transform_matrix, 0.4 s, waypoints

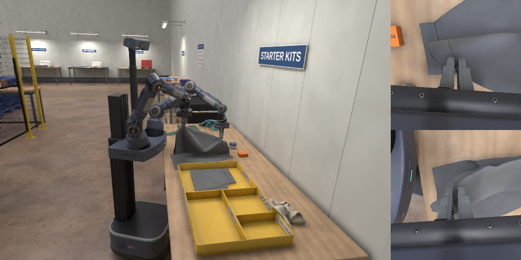R 322 79 1090, -11 26 -96, 93 37 -1, 6. L 598 190 972, 4 -21 -98, -96 -29 2, 4. Base. Camera 786 -1609 1594, -21 93 -30, 97 22 2
right matrix: -0.351 0.930 -0.109 0.322 0.893 0.367 0.259 0.079 0.281 -0.006 -0.960 1.090; gripper: 0.006
left matrix: 0.292 -0.955 0.043 0.598 -0.933 -0.295 -0.206 0.190 0.209 0.020 -0.978 0.972; gripper: 0.004
base: 0.000 0.000 0.000

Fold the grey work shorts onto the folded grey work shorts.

right matrix: -0.310 0.930 -0.199 0.320 0.792 0.368 0.486 0.082 0.525 -0.007 -0.851 1.094
left matrix: 0.339 -0.941 -0.005 0.598 -0.940 -0.338 -0.048 0.191 0.044 0.021 -0.999 0.974; gripper: 0.002
